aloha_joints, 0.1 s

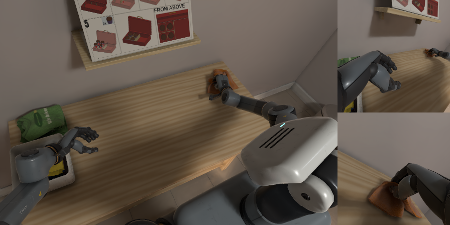R joints 40 53 -81 37 -52 -26 164, 703 -523 806, 52 -23 -82, 74 -36 57, 0, tips 19 45 120, 25 59 125, 6 58 125, -13 52 121. L joints 68 100 -105 115 5 23 124, 493 226 1014, -16 -69 -71, -97 23 0, 35, tips 16 -21 124, 26 -73 125, 6 -73 125, -15 -73 121. Torso joints 708. Base. Camera 66 227 1757, 48 -34 -81, -46 -88 10
[1.195, 1.752, -1.839, 2.015, 0.079, 0.408, 2.167, 0.37, 0.016, -0.021, 0.124, 0.026, -0.073, 0.125, 0.006, -0.073, 0.125, -0.015, -0.073, 0.121, 0.694, 0.917, -1.413, 0.647, -0.910, -0.457, 2.858, 0.00, 0.019, 0.045, 0.120, 0.025, 0.059, 0.125, 0.006, 0.058, 0.125, -0.013, 0.052, 0.121, 0.708, 0.000, 0.000, 0.000]

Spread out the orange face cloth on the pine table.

[1.195, 1.752, -1.839, 2.015, 0.079, 0.408, 2.166, 0.37, 0.016, -0.021, 0.124, 0.026, -0.072, 0.125, 0.006, -0.073, 0.125, -0.015, -0.074, 0.121, 0.680, 0.970, -1.390, 0.750, -0.825, -0.467, 2.751, 0.00, 0.022, 0.070, 0.107, 0.023, 0.036, 0.115, 0.006, 0.047, 0.119, -0.013, 0.052, 0.121, 0.708, 0.000, 0.000, 0.000]
